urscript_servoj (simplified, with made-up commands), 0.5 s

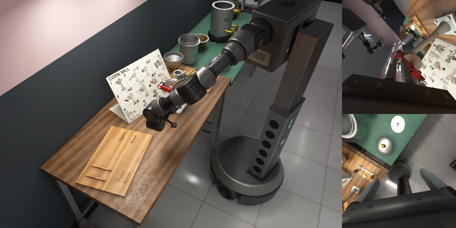R joints 138 45 -120 132 -73 28 -163, 400 -299 442, 0 0 -100, -42 -91 0, 110. L joints 2 77 -44 67 -53 93 28, 295 511 220, 29 -96 0, 79 24 -56, 14. Torso joints 855. Base. Camera -461 1299 1155, 51 -51 -69, -71 -70 -1
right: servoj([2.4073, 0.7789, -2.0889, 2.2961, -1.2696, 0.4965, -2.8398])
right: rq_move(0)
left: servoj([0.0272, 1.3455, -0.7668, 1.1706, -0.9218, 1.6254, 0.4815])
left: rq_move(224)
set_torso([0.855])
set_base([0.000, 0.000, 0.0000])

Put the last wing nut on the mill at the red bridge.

right: servoj([2.4082, 0.7801, -2.0889, 2.2972, -1.2698, 0.4965, -2.8397])
left: servoj([0.0254, 1.3352, -0.7220, 1.1916, -0.9657, 1.5849, 0.4663])
left: rq_move(239)
set_base([0.000, 0.000, 0.0001])
